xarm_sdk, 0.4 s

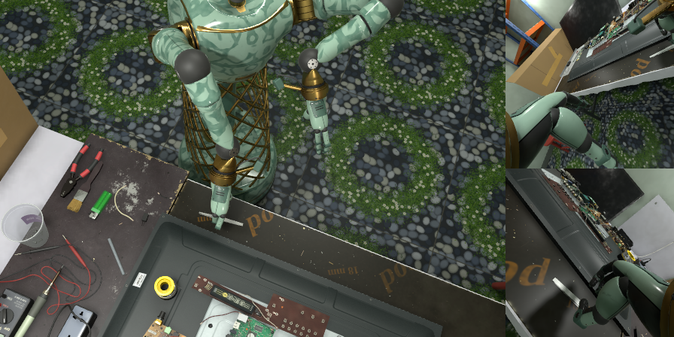R 451 -195 35, 0 0 -100, 80 -60 0, 15, tips 14 20 91, 14 58 92, 5 36 63. L 365 82 122, 0 0 -100, -100 0 0, 81, tips 13 10 103, 18 -89 104, 3 -89 105. Camera 880 -353 1244, -39 21 -90, 39 92 5
right.set_servo_cartesian([451.0, -194.6, 35.3, 180.0, -0.2, 52.8])
right.set_gripper_position(157)
right.move_thumb(14.1, 19.7, 90.8)
right.move_index(14.5, 58.2, 91.6)
right.move_middle(5.1, 36.3, 62.7)
left.set_servo_cartesian([365.4, 81.8, 121.9, 179.9, 0.1, -90.0])
left.set_gripper_position(850)
left.move_thumb(12.7, 10.3, 103.3)
left.move_index(17.8, -89.0, 104.3)
left.move_middle(3.5, -89.5, 105.3)

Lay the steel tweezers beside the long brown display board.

right.set_servo_cartesian([451.5, -195.1, 29.8, 180.0, -0.3, 52.8])
right.set_gripper_position(137)
right.move_thumb(14.6, 21.4, 90.5)
right.move_index(14.3, 56.2, 91.7)
right.move_middle(5.1, 36.3, 61.7)
